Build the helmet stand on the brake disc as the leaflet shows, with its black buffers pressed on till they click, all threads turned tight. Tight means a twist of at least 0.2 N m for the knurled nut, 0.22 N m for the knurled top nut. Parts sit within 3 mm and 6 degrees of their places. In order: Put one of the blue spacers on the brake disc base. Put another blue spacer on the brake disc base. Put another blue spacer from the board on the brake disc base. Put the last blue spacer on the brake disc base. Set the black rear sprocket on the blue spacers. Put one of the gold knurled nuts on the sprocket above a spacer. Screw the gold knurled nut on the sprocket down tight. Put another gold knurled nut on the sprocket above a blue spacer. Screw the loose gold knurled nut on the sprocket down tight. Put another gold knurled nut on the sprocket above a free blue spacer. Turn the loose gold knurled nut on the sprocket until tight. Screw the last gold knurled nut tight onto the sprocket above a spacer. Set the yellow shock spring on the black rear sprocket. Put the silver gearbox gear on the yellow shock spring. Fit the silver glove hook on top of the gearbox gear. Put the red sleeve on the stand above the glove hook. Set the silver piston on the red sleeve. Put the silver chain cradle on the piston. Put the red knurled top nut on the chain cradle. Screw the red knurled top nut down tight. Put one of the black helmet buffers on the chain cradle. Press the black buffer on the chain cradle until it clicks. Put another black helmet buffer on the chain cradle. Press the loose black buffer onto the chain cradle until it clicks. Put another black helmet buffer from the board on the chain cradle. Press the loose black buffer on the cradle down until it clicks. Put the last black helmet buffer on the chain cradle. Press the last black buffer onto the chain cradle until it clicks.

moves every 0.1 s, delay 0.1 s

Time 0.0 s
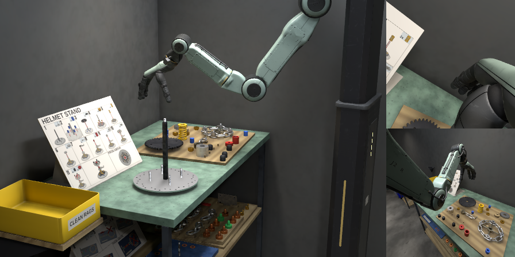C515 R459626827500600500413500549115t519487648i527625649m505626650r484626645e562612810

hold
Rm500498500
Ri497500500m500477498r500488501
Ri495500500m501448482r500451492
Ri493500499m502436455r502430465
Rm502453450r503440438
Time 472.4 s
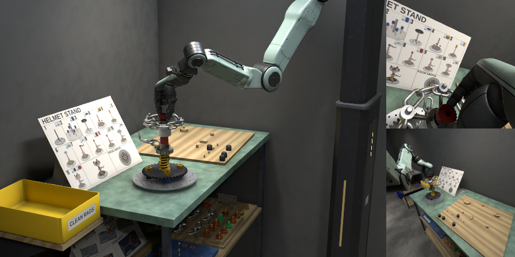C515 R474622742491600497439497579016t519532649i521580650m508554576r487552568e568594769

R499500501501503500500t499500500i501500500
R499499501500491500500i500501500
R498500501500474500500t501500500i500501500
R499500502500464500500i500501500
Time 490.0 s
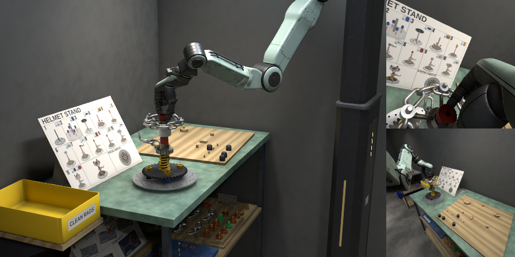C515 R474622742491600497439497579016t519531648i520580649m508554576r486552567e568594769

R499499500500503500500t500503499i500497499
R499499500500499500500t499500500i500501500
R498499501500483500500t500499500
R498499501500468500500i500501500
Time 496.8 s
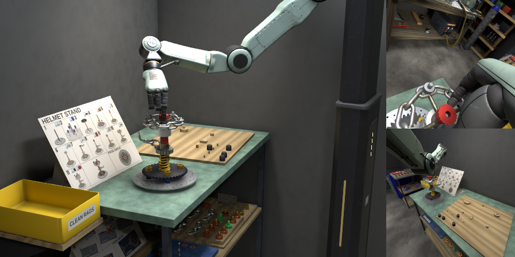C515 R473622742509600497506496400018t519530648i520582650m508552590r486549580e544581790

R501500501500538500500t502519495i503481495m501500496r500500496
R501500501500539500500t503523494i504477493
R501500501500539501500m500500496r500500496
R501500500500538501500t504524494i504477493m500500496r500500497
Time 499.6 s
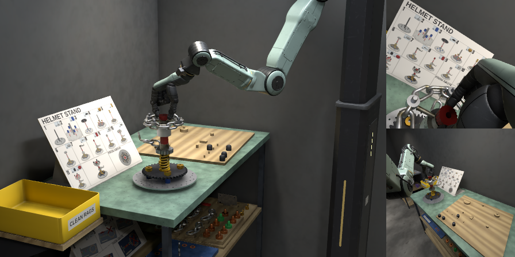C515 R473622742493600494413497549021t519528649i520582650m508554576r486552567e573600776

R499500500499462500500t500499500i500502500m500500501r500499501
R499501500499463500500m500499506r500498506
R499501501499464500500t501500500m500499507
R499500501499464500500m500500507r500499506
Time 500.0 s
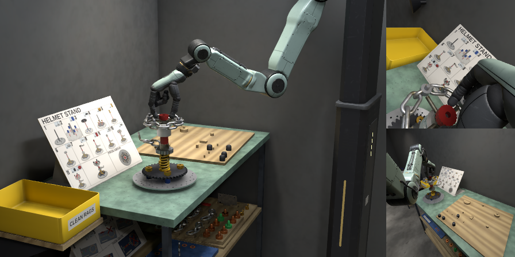C515 R473622742497600492400497494023t518527649i520584650m508554577r486551569e575603785

R499500500499464500500i500501500m500500503r500499506
R499500500500464500500m500500503r500499506
R499500499500463500500m500500503
R499500499499462499500
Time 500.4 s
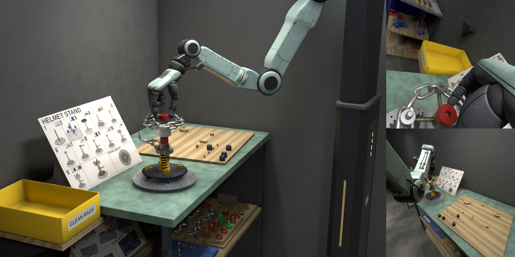C515 R473622742502600492417497444023t519527649i520585650m508553584r487549577e570601790

R499500499499461499500m500500503r500500501
R499499500499460500500
R500499500499461500500m499500502
R500499499500462499500m499500502
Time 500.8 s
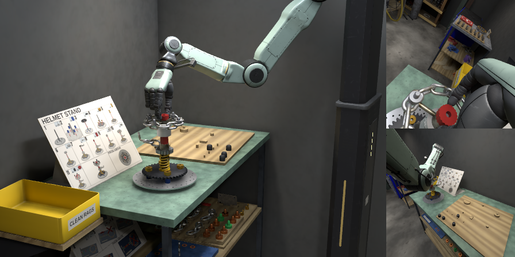C515 R473623742506600494462497407023t519527649i520586650m508553588r486549579e556593792

R500500499500464499500
R500499499500473500500t500504500i500497500m500500501
R500499500500485500500t500505500i500495500
R500499501500501500500t500505500
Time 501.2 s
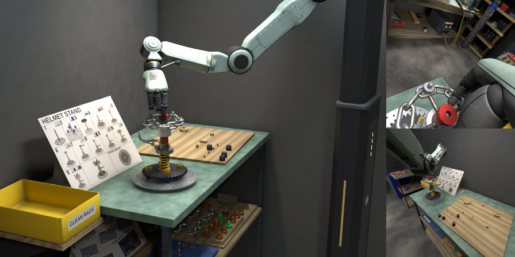C515 R473623741509600498512497401022t519528649i520585650m508553589r486549580e542580789

R501499501500519499500t500501500i500499500
R501500501500530500500t501507498i501493498m500500499r500500499
R501500501500535500500t502517496i502484496m500500496r500500496
R501500501500538500500t503525493i503476493
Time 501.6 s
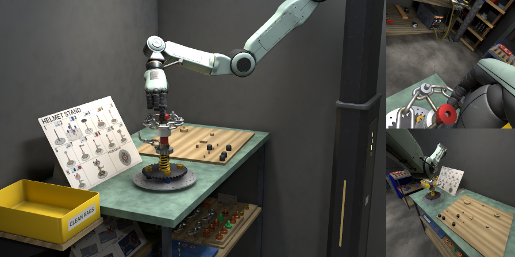C515 R473622742508600496491497400018t519531649i520582650m508553589r486549579e548585791

R501500501500539500500m500500496r500500496
R501500501500539501500t504525493i504476493m500500496r500500497
R501499500500538501500m500500496r500500497
R501500500500537500500t503523493i503478493m500500496r500501497
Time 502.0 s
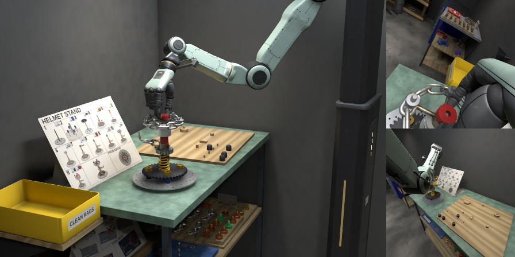C515 R473623742505600492438497422015t519532648i520580650m508553584r487549574e563597792

R501500500500536500500t504521494i503480494m500500496r500501497
R501500500500536501500t503518495i502483495r500501497
R501500500501536501500t503517496i503484496m500500497r500501497
R501499499501535500500i502485496m500501497r500501497
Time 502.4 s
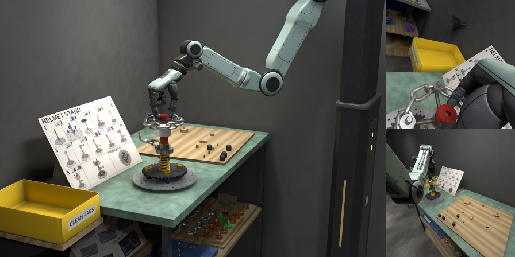C515 R473623742500599490406497466016t519532649i520580650m508553579r486550571e573603789

R500500499501536500500t502516496r500501498
R500500499501537500500r500501499
R500499499501538500500t503516496i502486496
R500500499501538500500
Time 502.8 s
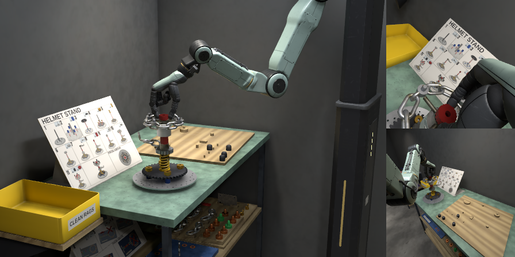C515 R473623742495599491402497520016t519532649i520580650m508554576r486551568e576603782

R500500499501539500500
R500499499501539500500
R500499499501532499500t501509498i501493498
R499499500501518499500t499500500i500499500
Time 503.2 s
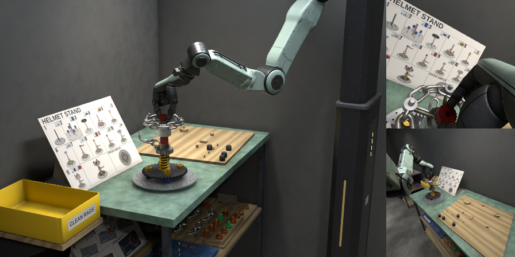C515 R474623742491599495429497571017t519531649i520580650m508554576r486551568e570597772

R499499500501498500500t500499500i500501500
R499499501501478500500
R500500501500465499500t502500500i500501500
R500500502500461500500t501499500i500501500
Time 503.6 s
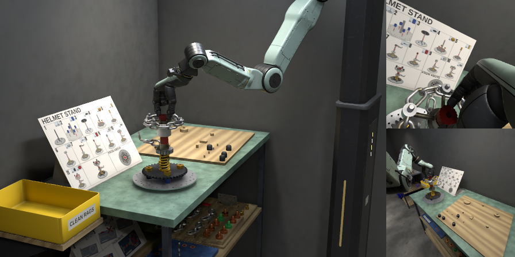C515 R473622742491600496429497571020t518529649i520581650m508554576r486551568e570596772

R499500501500461500500t500498500i500503500
R498500501500462500500t500498500
R498500500500462500500m500499502r500499502
R499501500499463500500m500499507r500498506
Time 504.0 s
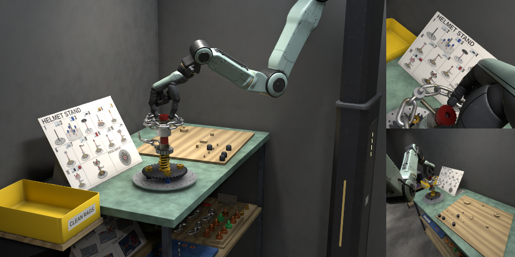C515 R473622742495600493402497521022t519527649i520584650m508554576r486551568e575602782

R500500500499464500500r500499506
R500501501499464500500m500500507r500499507
R499500500499464500500i499500500m500500507r500499506
R499500500499464500500r500499505
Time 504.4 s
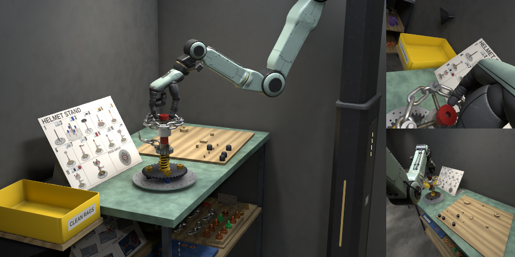C515 R473622742500600491406497466023t519527649i520585650m508553583r486550574e573603788

R498500500499463500500m500500503
R499501500500461500500m500500502
R499500499500461500500
R499499499500461499500
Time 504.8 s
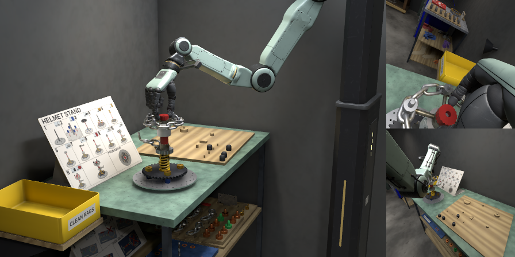C515 R473623742504600493438497422023t519527649i520585650m508552589r487549579e563598792

R499499499500460499500
R500499499499462499500
R500499499499465499500t500501500i500501500
R500499500500474500500t500505500i500497500
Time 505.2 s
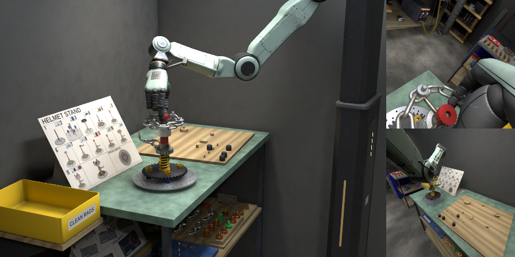C515 R473623741508600496492497400023t519527649i520585650m508552589r487549579e548586791

R500499500500486500500t500506500i500496500
R501500501500503499500
R501499501500520500500t500501500i500499500
R501500501500531500500t501509498i501492499m500500498r500500499
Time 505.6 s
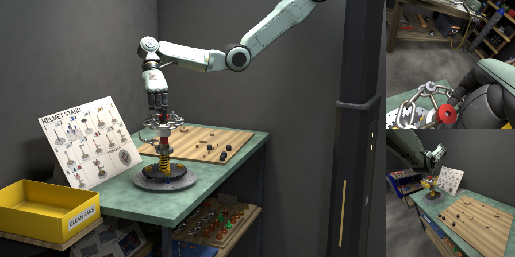C515 R473623742509600498513496401018t519530649i520583650m508552589r487549579e542579789

R501500501500536500500t502518495i502483496m500500496r500500496
R501500500500538500500t503526492i504477493
R501500500500539500500t503523493i503479493m500500496r500500496
R501499500500539500500i503479494m500500496r500500497
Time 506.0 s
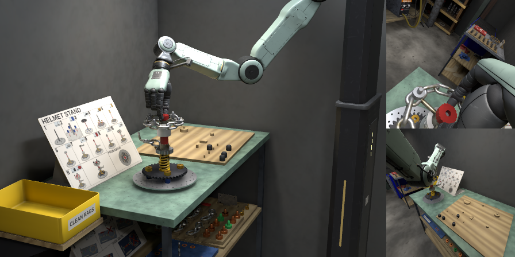C515 R473623742507600494462497407015t518533648i520580650m508552586r487549576e556592792

R501499500500538501500t504522494i503480494m500500496r500500497
R501499500500537501500t504521494m500500496r500501497
R501499500500537501500i503482495m500500496r500501497
R500499500500536500500t504519495i502483495m500500496r500501497
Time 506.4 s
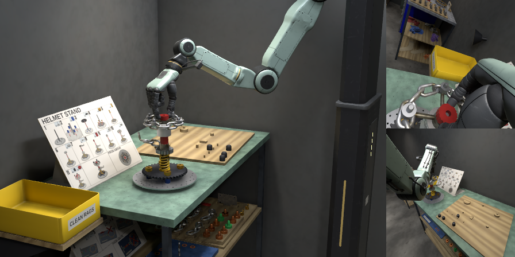C515 R473623742503600491418497443015t518532648i521580650m508552581r487549572e569601791

R500499499501535500500t504518496i502484496r500501497
R500499499501536501500i502485496m500501498
R500499499501537501500t504517496m500501498r500501498
R500499499501537500500t504516496i502487497m500502498r500501499
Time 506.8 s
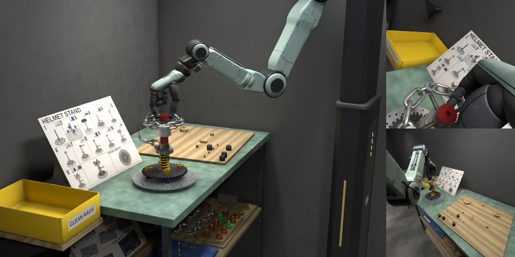C515 R473623742498600490400497494015t518532649i521580650m508553577r486550569e576603786

R500500499501537500500i501488497m500501499
R500499499501538500500t503515496
R500499499501539500500i501489497
R499499499501540500500t503514497
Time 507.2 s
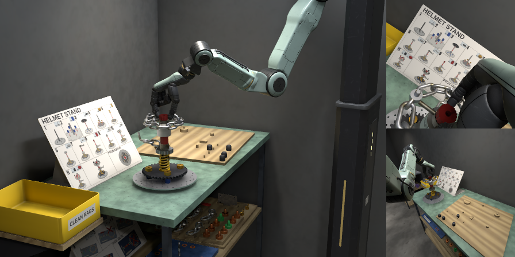C515 R474623742493600493412497548016t518532649i520580650m508554575r486551568e574600777

R499499500501529500500t504515497
R499499501501513500500t505517496i502487497
Ri502487497
R500499501t507518496
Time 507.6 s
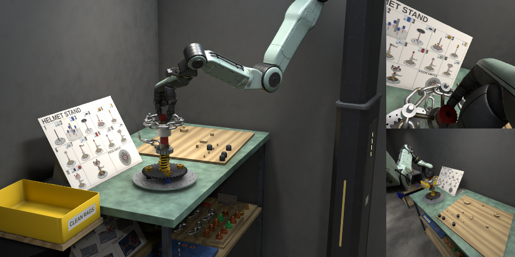C515 R473623742491600497439497579017t517531649i520580650m508554575r486551568e568594769

Rt506516496i501488497
R499499500500502499500t502508499i500494499
R499499500500504500500t499500500i500500499
R499499501501493500500t499499500i500501500
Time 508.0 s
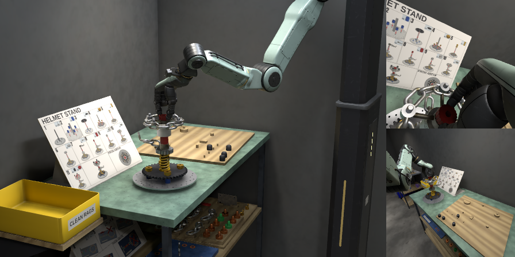C515 R474623742491600497440497580017t517531649i520580650m508554575r486551568e567594769

R499500501500476500500
R500500501500465500500t501500499i500501500
R500500502500462500500t500499500i500501500
R499500502500462500500t500498500i500503500
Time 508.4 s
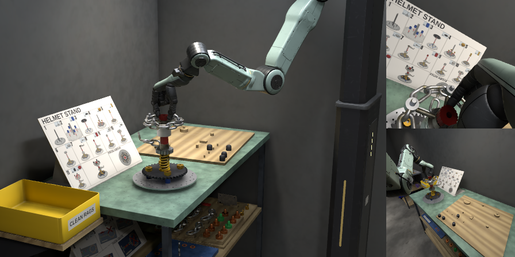C515 R473623742492600495419497559020t516529649i520582650m508554575r486551568e572598774

R499500501500462500500
R499500500499462500500i500501500
R499500500499463500500t501499500m500499503r500499503
R499500500499463500500t502500500i499500500m500499507r500499506
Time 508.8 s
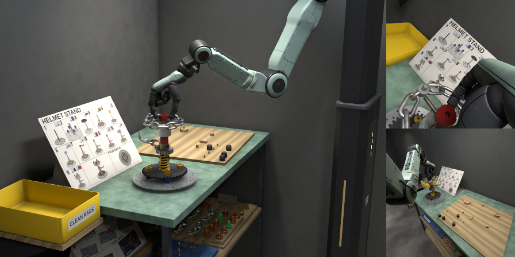C515 R473623742497600492400497505023t516527649i520584650m508554575r486551568e575603784

R500501500499463500500t502500500r500499506
R499500500499463500500t502500500i500501500m500500507r500499507
R499500500499463500500m500500503r500499506
R499500500499462500500m500500503r500499505
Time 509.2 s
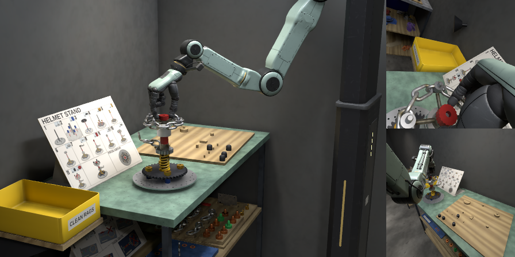C515 R473623742501600491412497452023t518527649i520585650m508553583r487550574e571602789

R499500500499462500500m500500503r500499503
R499499500499462499500
R500500499500461499500m499500503
R500500499500461500500
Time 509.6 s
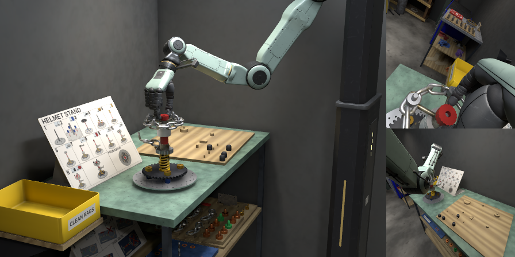C515 R473623742506600493452497412023t519527649i520585650m508553587r487548580e559595792

R500499499500463499500m500500502
R500499499500467499500t501502500
R500499500499478500500t501505500i500496500m500500501
Rt500505500
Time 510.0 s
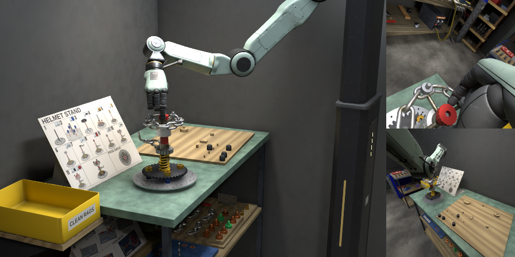C515 R473623742509600498506497400023t519527649i520585650m508553589r487548580e544582790

R501499501500510500500t500504500i500496500
R501499501500526499500
R501500501500534499500t501512497i501490497m500500498r500500498
R501500501500537500500t503521494i503480494m500500496r500500496
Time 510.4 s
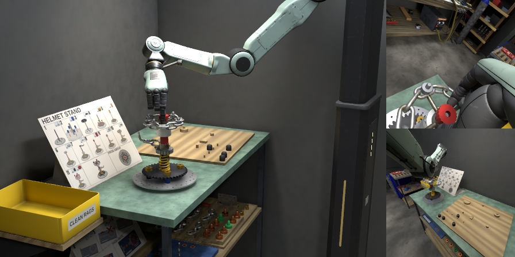C515 R473623742509600496495496400018t519530649i520583650m508552589r487548580e547585791

R501500500500539500500t504525492i503477493
R501500500500539501500t506524493m500500496r500500496
R501500500500538501500t507524493i503477493m500500496r500500497
R501500500500538500500m500500496r500500497
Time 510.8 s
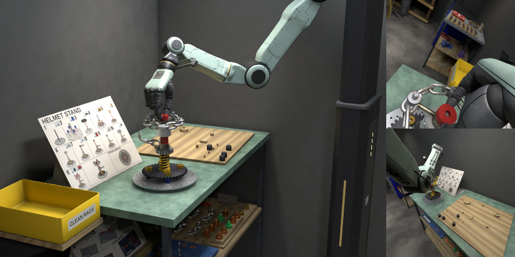C515 R473623742506600492442497419015t515533648i520580649m508553585r487548576e562597792

R500500500500538500500t509524493m500500496r500501497
R500500501501538501500
R501500500501537501500t512523493i502480494m500500496r500501497
R501500500500537500500t513522494i502481495r500501497
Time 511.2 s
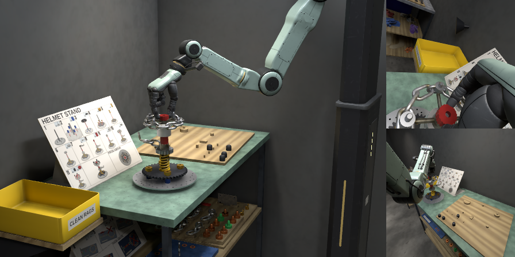C515 R473623742501600490407497463014t513533648i521579649m508553580r487549572e573603789

R502499497500537500500t513520495i502484496m500501497r500501497
R502499495501537500500t513518496i502486496r500501498
R502499493501537500500t513513497i501491497r500502498
R501499491501538500500t514509498i500494498m500501499
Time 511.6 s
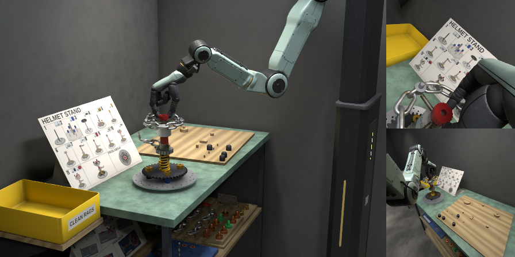C515 R473623744495600491402497518009t513536647i521576649m508553576r487551568e576603783

R500499490500539500500t508504499i501497499
R498499490500539500500t508505500i500497500
R497499491501532500500t509503501
R496498493501518500500i500498500
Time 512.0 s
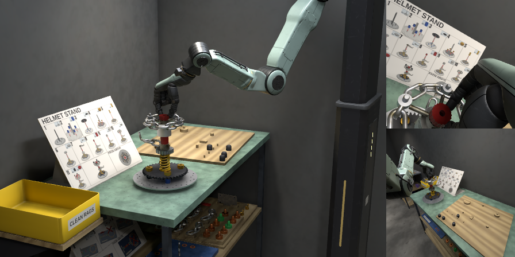C515 R474623744492600495428497569006t508540645i521574648m508554575r487552567e571597773

Rt513503501i500498500m500500501r500499501
Rt513502501i500499500m500499502r500499502
Rt513501501i500501500m500499504r500498503
R495500495t513501501m500499505r500499504
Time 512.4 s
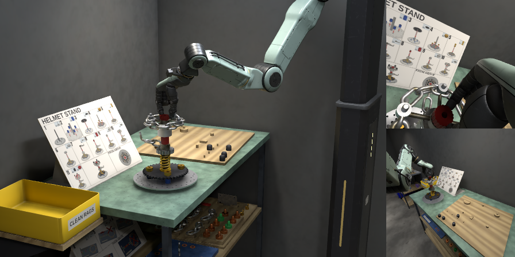C515 R475623743491600497439496579010t507536647i521576649m508554576r487551568e568594770

Rt510501501m500500502
R498500494500502500500t503501500i500499500m500500499r500501499
R500500493500501500500t500501500i500499500r500501497
R499500495501486498500t500501500i500499500m500500498
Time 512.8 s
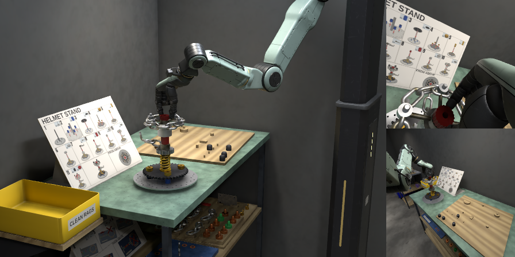C515 R475622742491600497440496580013t507534647i521578650m508553579r487551571e568594769

R498501497503470496500i500498500
R500500499504463496500t501500500i500498500
R500500499505463497500t500499499i500500499m500500499
R500500499505464498500t504493500i500504499m500500502r500499503
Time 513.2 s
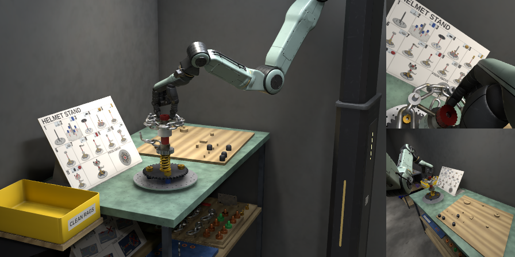C515 R474623741496600499416497554015t507533647i520582651m508553577r487551568e571598774

R500501498505464499500t508493501i500505499m500500505r500499506
R500501499505464500500t509495502i499505500m500498509r500499506
R500500499505466500500t508499501i500502500m500499509r500499506
R501499500503478500500i500499500r500498505
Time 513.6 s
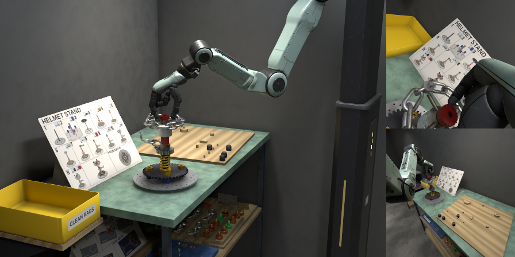C515 R474623741496600506400496501024t514527648i520586649m508552582r487550574e575602780

Rt503500500r500499504
Rm500501502
Rr500500501
Rr500500501
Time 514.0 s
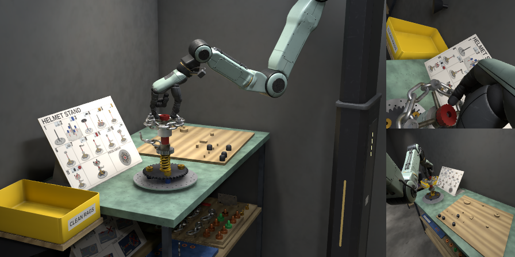C515 R474623741495600508402497481023t519527649i520586650m508552588r487549579e575602782

hold
Rt501501500i500500501
R500500500t500505500i500497500
Ri500496500
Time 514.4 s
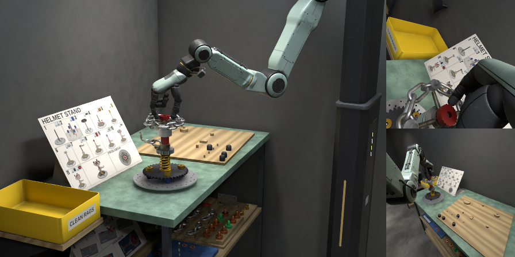C515 R474623741495600508402497482024t519527649i520586650m508553589r487549580e575602782

Rt500504500i500494500
Rt501500500
R500500500i500499500
Rt501510498i501490498m500500499r500500499
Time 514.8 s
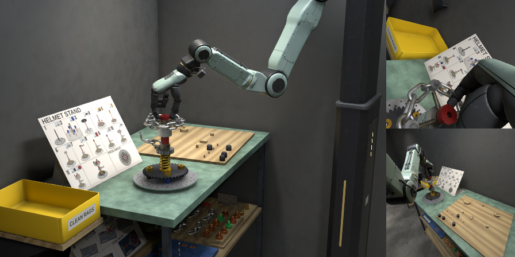C515 R474623741495600508402497482018t519530649i520582650m508553589r487549580e575602782

Rt501522494i503480494m500500496r500500496
Rt502530490i505472490
R500500500500508500500m500500496r500500496
R500500500500516500500t503530491i505471490m500500496r500500497
R500500500500520500500m500500496r500500497
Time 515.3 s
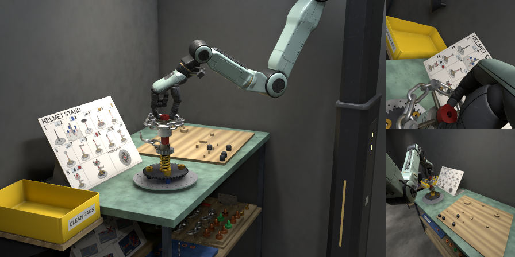C515 R474623741496600508401497487015t519533648i521580650m508553585r487549576e575602782

R500500501500521500500i504472490m500500496r500500497
R500500502501521500500t508530490m500500496r500501497
R500499502501521500500
R501499502500522500500t511530490m500500497r500501497
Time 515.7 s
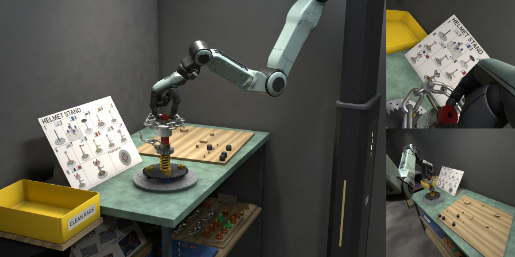C515 R474623741498600509402496517014t513533648i522579650m508553580r487549572e573600777

R501499502500522500500
R501499502501521499500t514530490m500501498r500501497
R501499502501522499500
R502500502500522500500
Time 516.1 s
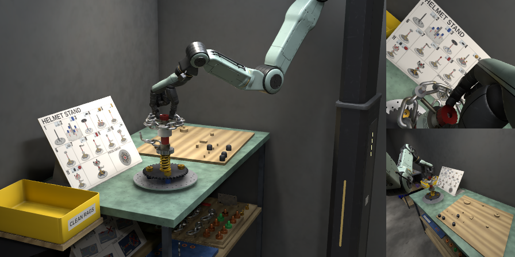C515 R474623741501600509412496547014t512533648i523579650m508553577r487550569e569596771

R502499502500521500500t516530490r500501500
R500499499500514500500
Rt511524493i502478493
Rt504509498i500492498
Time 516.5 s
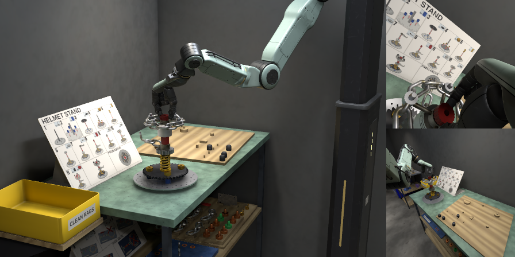C515 R475623742503600509428496569014t514534648i522579650m508554576r487551568e565591767

R499499498t501500500i500501500r500499500
Rt502499500
Rt502499500i500501500
hold
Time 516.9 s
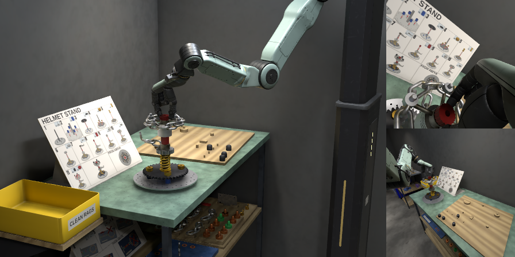C515 R474623742503600509428496570016t512532648i521581650m508554576r487551568e565591766

Rt502498500i500502500
Rt503494500i500504500m500499503r500499503
Rt505494501i499505500m500499507r500499506
Rt504497501i499503500m500500507r500498507
